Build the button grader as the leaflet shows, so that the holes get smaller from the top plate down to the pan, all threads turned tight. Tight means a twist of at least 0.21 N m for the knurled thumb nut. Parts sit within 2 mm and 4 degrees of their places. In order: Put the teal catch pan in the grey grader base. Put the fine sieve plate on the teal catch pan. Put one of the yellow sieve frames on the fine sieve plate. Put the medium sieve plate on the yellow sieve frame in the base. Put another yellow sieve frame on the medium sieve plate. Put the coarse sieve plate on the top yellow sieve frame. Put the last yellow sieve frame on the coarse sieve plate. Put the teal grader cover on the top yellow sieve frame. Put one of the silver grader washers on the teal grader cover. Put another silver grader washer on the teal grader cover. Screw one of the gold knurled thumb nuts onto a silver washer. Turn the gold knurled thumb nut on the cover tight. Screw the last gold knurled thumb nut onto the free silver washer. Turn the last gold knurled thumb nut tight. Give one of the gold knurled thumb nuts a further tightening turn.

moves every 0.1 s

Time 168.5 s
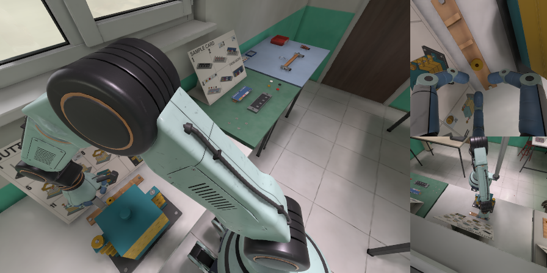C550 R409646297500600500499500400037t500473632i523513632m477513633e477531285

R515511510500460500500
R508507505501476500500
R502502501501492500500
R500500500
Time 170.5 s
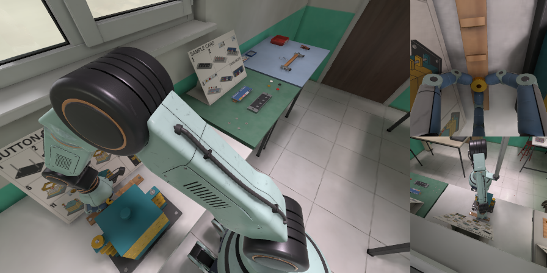C550 R412656299499600501528501404026t500479633i518511633m482511633e474534288

Rt500507495i488493492m511493492
Rm510494493
Rt500506497i491495495m509495495
Rt500505498i492496496m507496497
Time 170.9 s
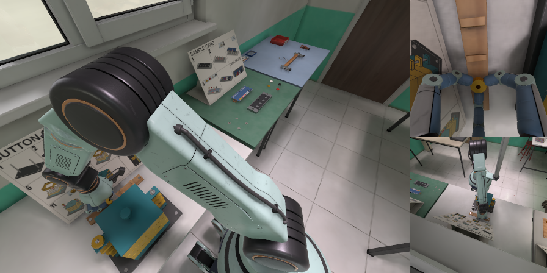C550 R412656299499600501528501404022t500480632i517509631m484509631e474534288

Rt500504498i493496497
Ri494496497m506497497
R500499500t500503499i495497498m505498498
R500494500t500502499i495498498m504498499
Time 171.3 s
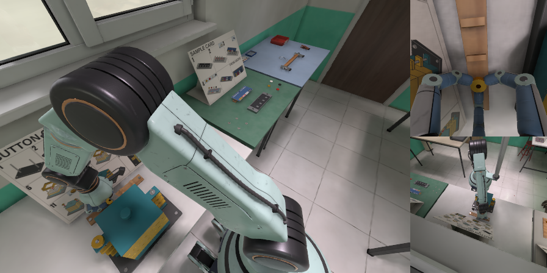C550 R412656299500600501528501404023t500480632i517509632m484510632e474534288

R501487500500499500500i496498498m503498499
R503478503500496500500t500501499i496499498m502498499
R506471507500492500500i497499498
R514465513499489500500
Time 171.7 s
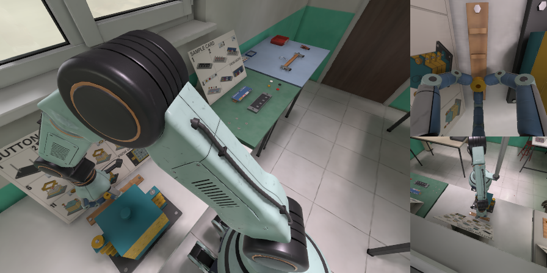C550 R414645301499600501537501407024t500479632i517510632m483509633e479529287

R522462519500487500500i498499499m502499499
R528462522500487500500m503499498
R533464520500487499500t500502499i496498498
R537466515500486499500t500503498i495497497m504498497
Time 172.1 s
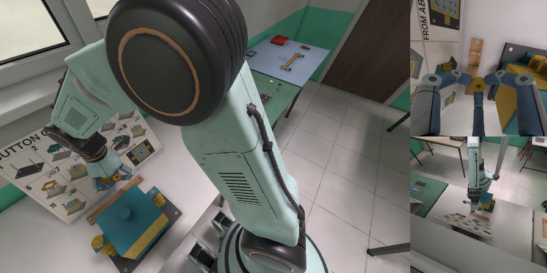C550 R427629310499600501555501416024t500479632i517510632m483510632e494519287

R540469509500486499500
R542471500500486499500
R543474490500486499500t500503499i495497497m505497498
R542479479500486499500t500504499i494497497
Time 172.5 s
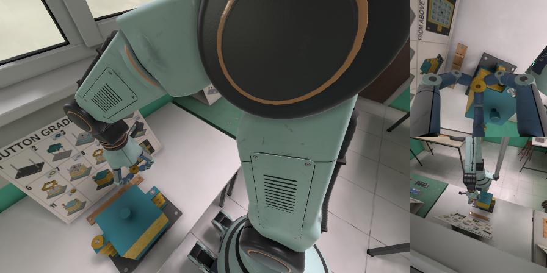C550 R446617308499600501571501430023t500479632i517509632m484509632e513511281

R538484472500485499500m505497497
R531492470500486499500
R522501472500488499500t500503498i495497497m504497497
R512508481500491499500t500502499i496498498m503498498
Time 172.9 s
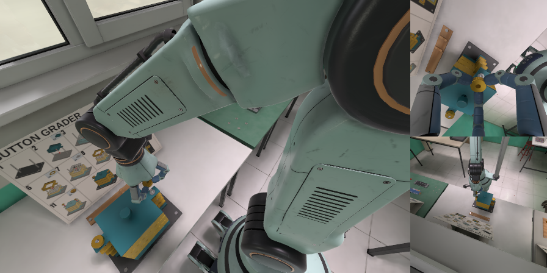C550 R458614297499600501584502446023t500480632i517509632m483509632e530508275

R505511490499494500500t500501499i497498498m502499499
R502508496499497500500i498499499
Rm502499499
hold
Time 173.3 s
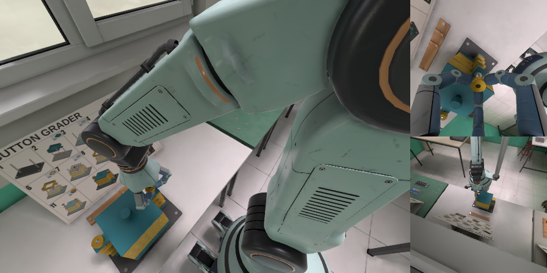C550 R459617295499600501586501449024t500479632i517509632m483509632e530508275

Rt500502499i497498498
Rm503498499
R499501500
R499502499
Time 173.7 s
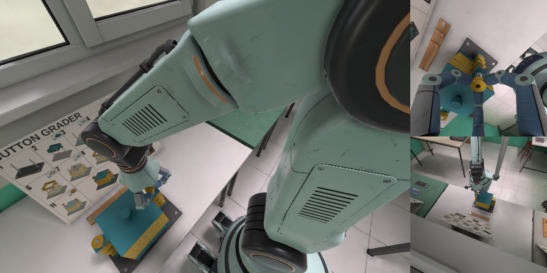C550 R459617295499600501586501449024t500479632i517509632m483509632e530508275

R499503499
R500503500
R500503500
R500504500
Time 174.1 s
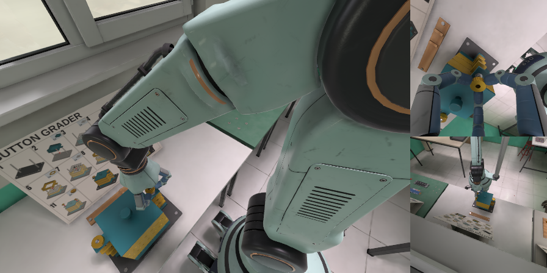C550 R459619295499600501586501449024t500479632i517509632m483509633e529508275

R500506500
R500506500
R500506500
R500505499
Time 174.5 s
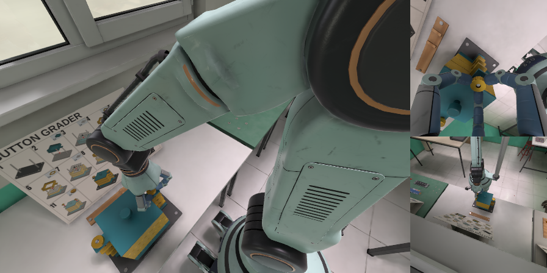C550 R459621295499600501586501449024t500479632i518509632m484509632e527508275

hold
Rt500503499i495498498m503498498
Rt500504498i494498497
Ri493497497m504497497
R500501500500503500500
R500501500500522500500
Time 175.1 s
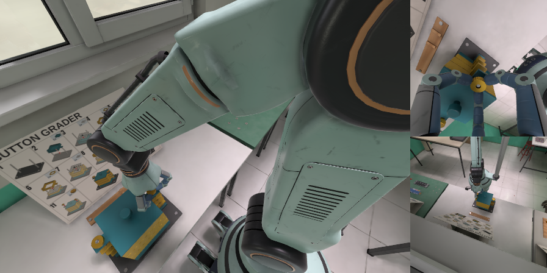C550 R459622295499600501585501447023t500479632i517509632m484509632e527508275

R499501500500543500500
R499501500500552500500
R499501501500554500500
R500501501500554500500
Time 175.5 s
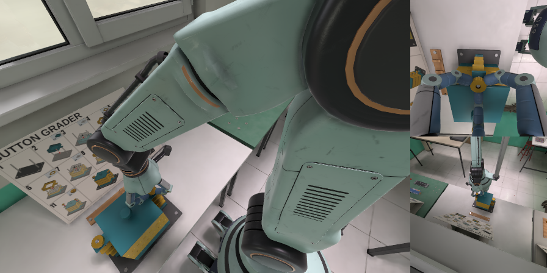C550 R459622295499600501530501405023t500480632i517509632m484509632e527508276

R500501501499555500500
R500501500499554500500
R500501500500554500500
R500501500500554500500
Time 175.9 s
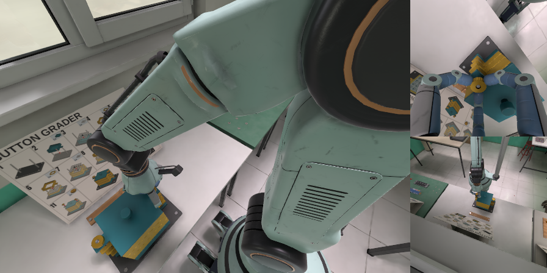C550 R459622295499600501450500413023t500480632i517509632m484509632e527508276

R500501500499555500500
R500501500499555500500
R500501500500554499500
R500501500500553499500
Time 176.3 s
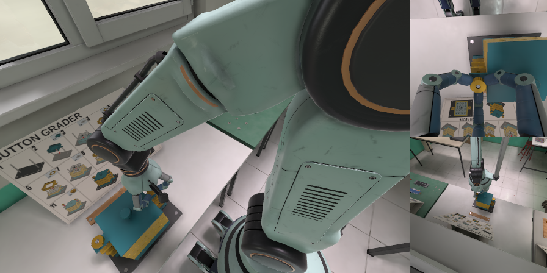C550 R459622295499600501402500478023t500480632i517509632m484509632e526508276

R500501500500553500500
R500501500500554501500
R500501500500555500500
R500501499499554500500
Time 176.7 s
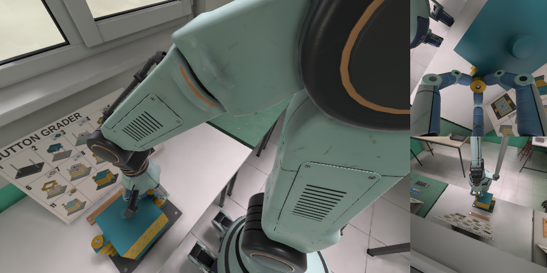C550 R459622295499600501417499556023t500480632i517509632m483509632e526508276

R500501499500554500500
R500501499500554500500
R500501499500554500500
R500501500500554500500
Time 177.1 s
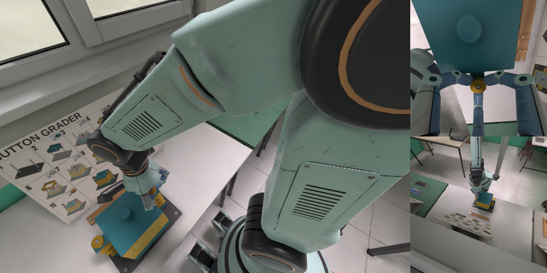C550 R459622295499600501484499599023t500480631i516509632m483509632e526508276

R500501499500554500500
R500501499500553500500
R500501499500554500500
R499501499500554500500
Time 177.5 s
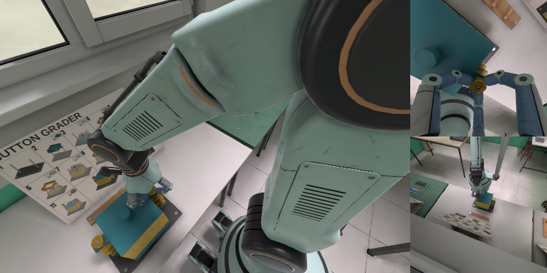C550 R459622295499600500561500579023t500480631i517509632m483509632e526508276

R499501499500554500500t500502499i496498498m504497498
R499501500500555500500t500501500i499499500m501499500
R499501500500547500500t500499500i501500500m499500500
R499501500500508500500t500496500i502501500m497501500
